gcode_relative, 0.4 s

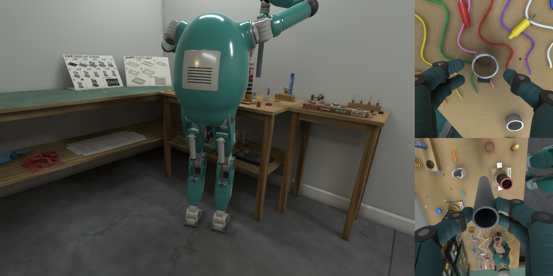R 374 -203 1184, 0 -1 -100, -91 42 0, 23, tips 0 -20 145, 12 20 146, -12 21 146. L 481 192 850, 0 1 -100, 67 -74 0, 50, tips 0 34 146, 12 -33 147, -12 -33 147. Base. Camera -1320 -392 1074, 90 28 -32, 31 -95 3

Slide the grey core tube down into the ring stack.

T1 G91 G1 X-53.4 Y42.5 Z11.9 A-0.1 B0.2 C7.6 S8.5
T2 G91 G1 X0.0 Y0.0 Z0.0 A0.0 B0.0 C0.0 S50.9
